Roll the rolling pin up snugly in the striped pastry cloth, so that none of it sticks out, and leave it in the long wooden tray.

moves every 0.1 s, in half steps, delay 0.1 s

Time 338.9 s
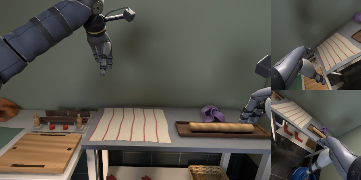C520 R573558336500600500503500600096t515488623i521606624m504606625r487607622l472604602e592567261 L475536398500600500497500400096t515512623i521394624m504394625r487393622l472396602e419529332

hold
B504500499
B515500496
B530500491
B544499487
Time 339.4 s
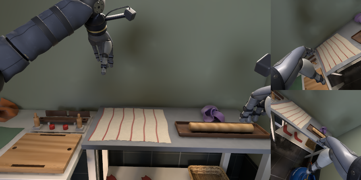C520 R574557338500600501504499600096t515488623i521606624m504606625r487607622l472604602e592567263 L476535401500600501496501400096t515512623i521394624m504394625r487393622l472396602e419529335

B553499485
B558499485
B559499485
B555499485
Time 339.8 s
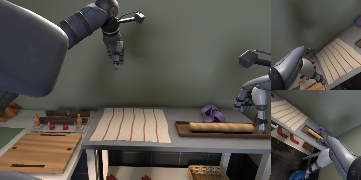C520 R580558357500600500508500600096t515488623i521606624m504606625r487607622l472604602e594568278 L485536424500600500492500400096t515512623i521394624m504394625r487393622l472396602e424529358

B546500488
B534500491
B520500494
L497494490
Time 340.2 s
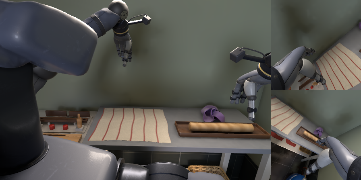C520 R584558371500600499511501599096t515488623i521606624m504606625r487607622l472604602e596567293 L491537441500600499489499401096t515512623i521394624m504394625r487393622l472396602e430529379

hold
hold
hold
hold
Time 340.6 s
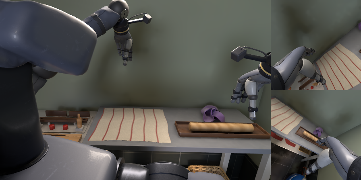C520 R584558370500600500512500599096t515488623i521606624m504606625r487607622l472604602e596567294 L492536441500600500488500401096t515512623i521394624m504394625r487393622l472396602e430529380

hold
hold
hold
hold
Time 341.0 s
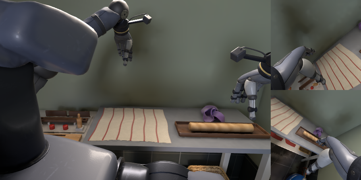C520 R584558371500600500512500599096t515488623i521606624m504606625r487607622l472604602e596568294 L492536441500600500488500401096t515512623i521394624m504394625r487393622l472396602e430529381

hold
R507512523500498500500t500507501i500493501m500492500r500493500l500495503 L479520512t500493501i500507501m500508500r500508500l500505503e468506516
R515524548500496500500t500512501i500488501m500488500r500488500l500491505 L458540523500498500500t500489501i500512501m500512500r500512500l500509505e435510527
R520534568500494500500t500512501i500486501m500488500r500488500l501491504 L438558537t500488501i500513501m500512500r500512500l500509504e418520534
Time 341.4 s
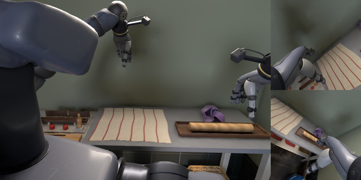C520 R586560374500600500511500599094t515492624i521601625m504602625r488602622l472602604e596567294 L490539443500600500488500401094t515508624i521399625m504398625r488398622l472398604e428530382

R524538580500492500500t500512500i500489500m500488500r500488500l501490504 L431566541499496498500t500488500i500511500m500512500r500512500l501510504e418532534
R526542585500492500500t500512500i500489500m500488500r500488500l500492503 L429570542t500488500i500511500m500512500r500512500l501508503e422542532
R529542586502492499500t500505500i500499500m500499500r500494500 L431570541500498500500t500488500i500511500m500512500r500512500l500510502e428544527
R529542586502492499500t501519499i500491500m500495500r500494500l500494501 L431570541500496500500t500494500i500502500m500501500r500505500l500506501e432544520
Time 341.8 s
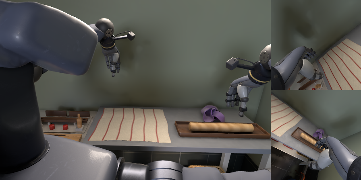C520 R591568391499600499505501600063t515508624i521585626m504586625r488586622l472590609e595556295 L475553451500600500490500400062t515492624i521415626m504415625r488414622l473411609e411536389

R529544586502494499500t500502500i500499500m500499500r500497500 L429570542t501481498i500508499m500504499r500504500l500505500e437546518
R527542587504494498500t501517498i500490499m500493499 L429570542498498501500t500501500i500501500m500501500e444550514
R526542585504492498500t499495500i500500499m500497500 L429570542498496501500t501486498i500510499m500508499
R528544584503492501500i500501500 L431568541500496500500t499506500i500499500m500502500
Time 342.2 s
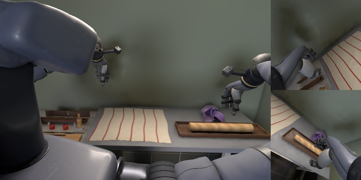C520 R598577409500600499500501600046t516520624i521579625m504583625r488583622l472585610e592543305 L460568461500600500493500400047t516482624i521421625m504419625r488420622l473418610e397546393

R527548582503492501500 L430568539
R524556575502492499500t500496500 L431570541500498500500t499508501
R520564564502494499500 L433568540500496500500
R514564542 L443556533
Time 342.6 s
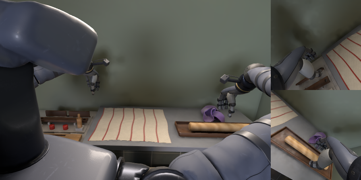C520 R603588426500600499494501600055t515512624i521582626m504582625r488583622l472585610e588541324 L445583470500600500495500400049t515485624i521421625m504421625r488420622l473418610e386556394

R508554521 L456542524
R503530505 L477522512
L493506504500498500500
hold
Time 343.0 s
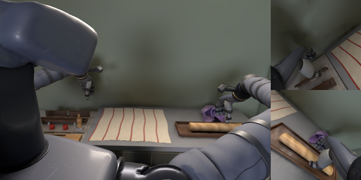C520 R605598430500600499493501600055t515512624i521582626m504582625r488583622l472585610e587545330 L438591474500600500496500400050t515486624i521421625m504421625r488420622l473418610e382562394

hold
R501522502
R500542504 L499498498
R502552504500498500500
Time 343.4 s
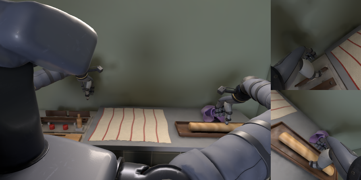C520 R605601430500600500493500600055t515512624i521582626m504582625r488583622l472585610e587545330 L438591474500600500497500400050t515486624i521421625m504421625r488420622l473418610e382562394

R501548502
R500538500
R500526500
R500512500
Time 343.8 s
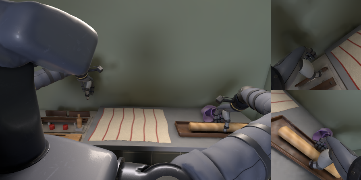C520 R605610431500600500492500600055t515512624i521582626m504582625r488583622l472585610e588549332 L438591474500600500497500400050t515486624i521421625m504421625r488420622l473418610e382562394

R500504500
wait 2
Rt500505500i500496500m500496500r500496500l500497500
Rt500512500i500488500m500488500r500488500l500490500
Rt500512500i500488500m500488500r500488500l500490500
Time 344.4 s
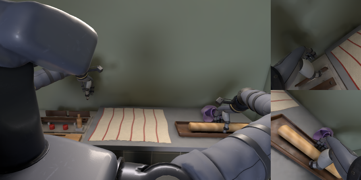C520 R605611431500600500492500600054t515513624i521581626m504581625r488582622l472584610e588550332 L438591474500600500497500400050t515486624i521421625m504421625r488420622l473418610e382562394

Rt500511500i500489500m500489500r500489500l500490499
Rt500501499i500500499m500502499r500497500l500496500
Rt501508498i500498499m500502499l500499500
Rt501515496i500495498m500501498r500501500
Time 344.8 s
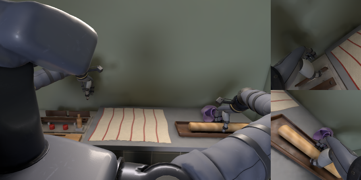C520 R605611431500600500492500600037t515520625i521572626m504571626r488569622l472571609e588550332 L438591474500600500497500400050t515486624i521421625m504421625r488420622l473418610e382562394

Ri500493498m500498499r500499499
R499496498t501515497i499489498m500495499r500496499l500497500
R500478500
R498458501r500497499
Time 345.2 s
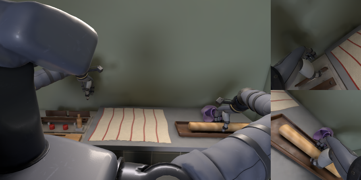C520 R605611430500600500492500600035t515522624i521573625m504572624r487571622l472572609e588550332 L438591474500600500497500400050t515486624i521421625m504421625r488420622l473418610e382562394

R494442496i500490498r500497499
R492440488t500516497
R488454481
R484472477
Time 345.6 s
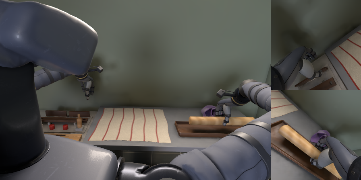C520 R605601430500600500492500600035t515522624i521572625m504571624r487569621l472569609e588546330 L438591474500600499497499400050t515486624i521421625m504421625r488420622l473418610e382562394

R488488484 L500500500
R495494494
hold
hold
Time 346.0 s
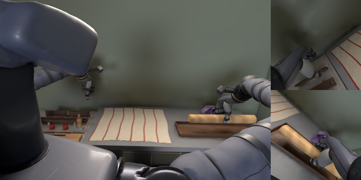C520 R602598426500600500492500600035t515522624i521572625m504571624r487569621l472569609e589545326 L438591474500600500497500400050t515486624i521421625m504421625r488420622l473418610e382562394

R488496475509506500500
R472496447517510498500
R460496428524512499500
R453496423527514500500
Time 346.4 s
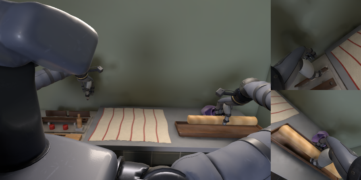C520 R601598423501600504495496600035t515522624i521572625m504571624r487569621l472569609e592546316 L438591475500600499497499400050t515486624i521421625m504421625r488420622l473418610e382562394

R449498429527512500500
R448498441525512501500e508684431
R452500443525514501500e485684452
R452500443526516498500e467662461
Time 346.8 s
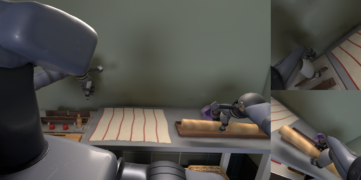C520 R589597408503596526505474596035t515521624i521572625m504571624r487569621l472569609e596575295 L438591474500600499497499400050t515486624i521421625m504421625r488420622l473418610e382562394

R439498450526516498500
R421498467518508500500
R410500489509500500500
R403500517504494498500
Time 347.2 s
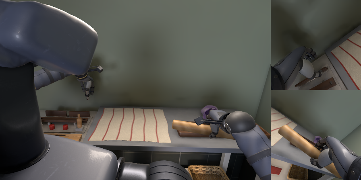C520 R575597399507590543514456589035t515521624i521572625m504571624r487569621l472569609e590602289 L438591474500600500497500400050t515486624i521421625m504421625r488420622l473418610e382562394

R408498534502492499500
R431498532
R456500524501498502500t499516496i500491498r501498500e515442535
R469500520e500500540
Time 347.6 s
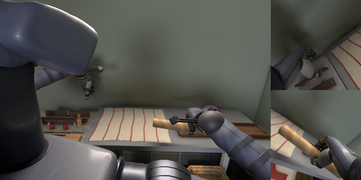C520 R557597405506589545511454588035t515521624i521572625m504571624r487569621l472569609e595587296 L438591475500600500497500400050t515486624i521421625m504421625r488420622l473418610e382562394

R470500521503498501500
R466500526500498500500
R449502541491496500500e465580600
R432500556484494499500e447574636
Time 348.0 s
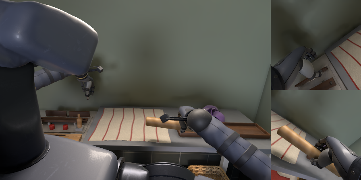C520 R550597409505589546510454588035t514521624i521571625m504571624r488570622l472569609e593593306 L438591474500600500497500400050t515486624i521421625m504421625r488420622l473418610e382562394

R422498568479492499500
R422498572478492500500
R421498575480492501500
R422498577480492501500
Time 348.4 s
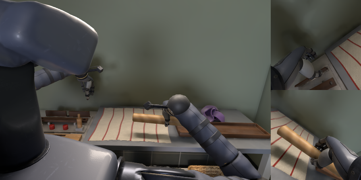C520 R534598423503594533505467594035t514521624i521571625m504571625r488570622l472569609e581604336 L438591475500600500497500400050t515486624i521421625m504421625r488420622l473418610e382562394

R424500576479494499500
R424502576479494499500t501516496
R425502577480494501500
R426502577481494503500
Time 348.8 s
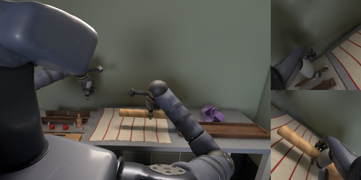C520 R518599440501599517500483599035t514521624i521571625m504571625r488570622l472569609e564601359 L438591475500600500497500400050t515486624i521421625m504421625r488420622l473418610e382562394

R431512572482494500500
R438524564482494500500
R456540546487496502500
R476552528
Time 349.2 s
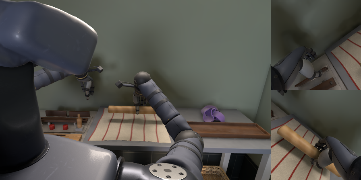C520 R503602455501600501495499600035t514521624i521571625m504571625r488570622l472569609e546594374 L438591475500600500497500400050t515486624i521421625m504421625r488420622l473418610e382562394

R495548512
R501534502
R502516499t502516496r500497499
hold
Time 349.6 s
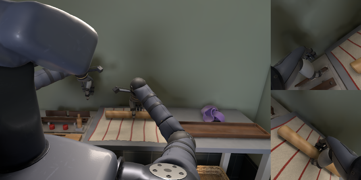C520 R500612459500600499495501600035t514521624i521571625m504571625r488570622l472569609e542597374 L438591475500600500497500400050t515486624i521421625m504421625r488420622l473418610e382562394

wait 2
R500500500t501514498i500493499m500498500r500498500
Rt500506499i500497500m500499500r500499500
Rt500499500i500501500m500501500r500501500l500501500
Rt500498500i500502500m500502500r500502500l500502500
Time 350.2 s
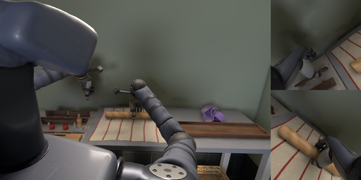C520 R500613459500600500495500600035t515521624i521572625m504571625r488570622l472569609e542597374 L438591474500600500497500400050t515486624i521421625m504421625r488420622l473418610e382562394

Rt500497500i500503500m500503500r500503500l500504500
Rt500497500i500504500m500504500r500504500l500505500
Rt500495500i500505500m500505500r500508500l500510500
Rm500504500l500509500
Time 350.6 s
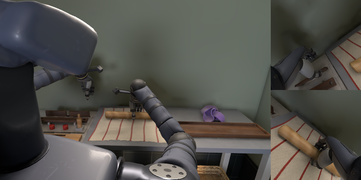C520 R500613459500600500495500600042t515518624i521575626m504575625r488573622l472573610e542597374 L438591474500600500497500400050t515486624i521421625m504421625r488420622l473418610e382562394

Rm500503500
hold
hold
R502476499 L517504503
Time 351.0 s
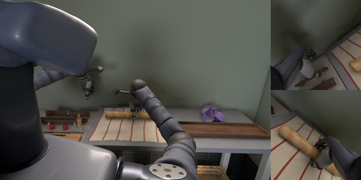C520 R499613459500600500495500600050t514514624i521579625m504579625r488580622l472582610e542597374 L438591474500600500497500400050t515486624i521421625m504421625r488420622l473418610e382562394

R503448501 L538510506
R520438513500502500500 L561516510
R543448528500504500500 L574520515e568498511
R568470542500506500500 L582522517e578498508
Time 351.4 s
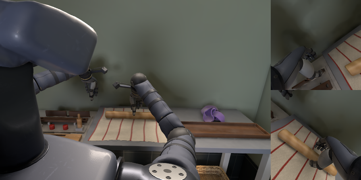C520 R501604460500600500495500600050t515514624i521579625m504579625r488580622l472582610e542592376 L445593476500600499497499400050t515486624i521421625m504421625r488420622l473418610e388562395

R582492553500506500500 L584522516e586502507
R589502559500508500500 L583524515e587506499
R587506559502508499500 L576528514
R568514551502506499500 L555532511
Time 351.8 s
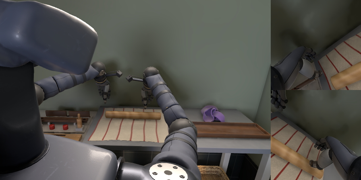C520 R518601470500600499500501600050t515514624i521579625m504579625r488580622l472582610e542585377 L463598479500600499497499400050t515486624i521421625m504421625r488420622l473418610e407563396

R543524541 L531534505
R519520524502502499500 L510524502
R503508510
hold
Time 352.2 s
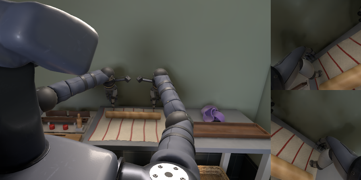C520 R528604479500600499503501600050t515514624i521579625m504579625r488580622l472582610e539579379 L471605480500600499497499400050t515486624i521421625m504421625r488420622l473418610e417565396

hold
hold
L500500500
R500508500 L500508500
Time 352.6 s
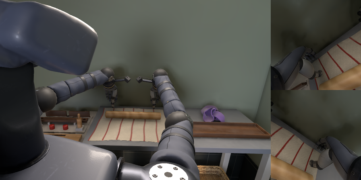C520 R528605479500600500503500600050t515514624i521579625m504579625r488580622l472582610e539580379 L471605480500600500497500400050t515486624i521421625m504421625r488420622l473418610e417565396

R502526499 L502526499
R502540499 L502540499
R502538499 L502540499
R499530498 L500530500
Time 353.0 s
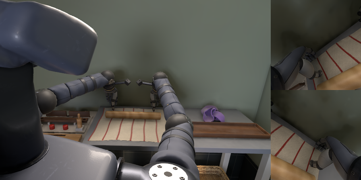C520 R529608479500600500503500600050t515514624i521579625m504579625r488580622l472582610e540583379 L471608480500600500497500400050t515486624i521421625m504421625r488420622l473418610e416568396

R499522498 L499522498
R499516498 L499516498
R500508500
hold
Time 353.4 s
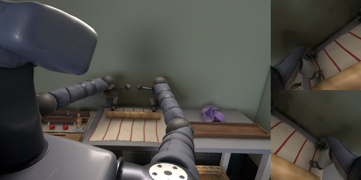C520 R529615479500600500503500600050t515514624i521579625m504579625r488580622l472582610e540586378 L471615480500600500497500400050t515486624i521421625m504421625r488420622l473418610e416571396

L498504501
Ri500501500
Rt500506500i500495500m500496500r500495500l500496500 Lt500494500i500505500m500504500r500505500l500503500
hold
Ri500495500m500496500r500495500l500496500 Lm500504500r500505500l500503500
Rt500504500i500495500m500496500r500495500l500496500 Lt500495500i500504501m500504501r500505500l500503500
